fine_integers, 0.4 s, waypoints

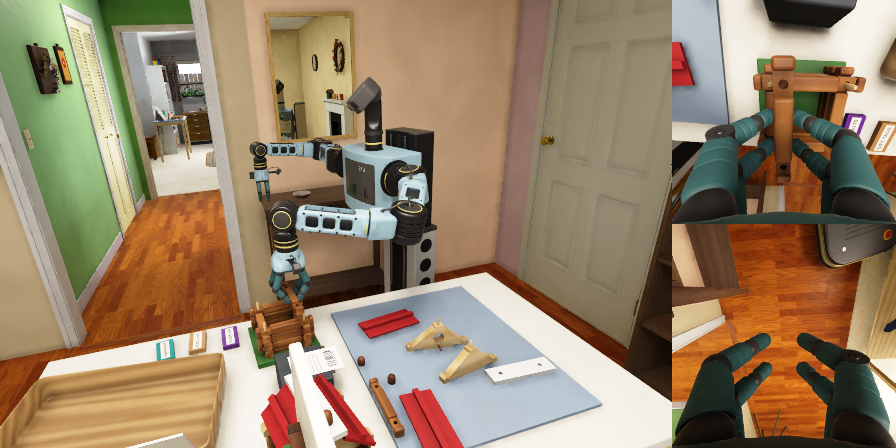R 310 -539 159, 0 0 -100, 26 96 0, 26, tips 18 -21 131, 19 21 131, -19 22 131, -19 -21 131. L 531 319 140, 2 1 -100, 99 -12 2, 13, tips 18 14 129, 19 -16 131, -19 -15 131, -19 14 130. Base. Camera 831 1173 674, -43 -83 -36, -88 48 -5
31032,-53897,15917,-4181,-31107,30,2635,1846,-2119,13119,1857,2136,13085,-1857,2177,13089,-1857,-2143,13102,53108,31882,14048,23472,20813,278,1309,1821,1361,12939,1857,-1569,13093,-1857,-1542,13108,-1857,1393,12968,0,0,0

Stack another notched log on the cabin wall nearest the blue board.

31014,-53882,15932,-4180,-31108,21,2638,1846,-2063,13124,1857,2147,13079,-1857,2099,13077,-1857,-2097,13092,53540,31317,13989,23623,20509,262,0,1843,-1370,11366,1857,2904,9408,-1857,2954,9460,-1857,-2709,9965,5,1,-2
